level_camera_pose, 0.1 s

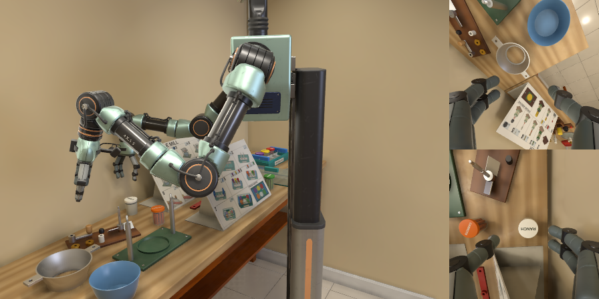R -424 480 1413, -5 99 -12, -83 3 56, 72, tips 0 -45 145, 12 43 147, -12 44 147. L -398 334 894, -31 95 4, 28 13 -95, 71, tips 0 44 145, 12 -44 147, -12 -44 147. Base. Camera 1520, -1 26 97, 100 3 0
R394620603495599488417503556072t500500500i500500500m500500500 L401583474469595504528513405071t500500500i500500500m500500500 B500500500

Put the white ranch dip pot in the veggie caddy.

R394633606498600500418499558072t500499500 L401583474470595504528513405072
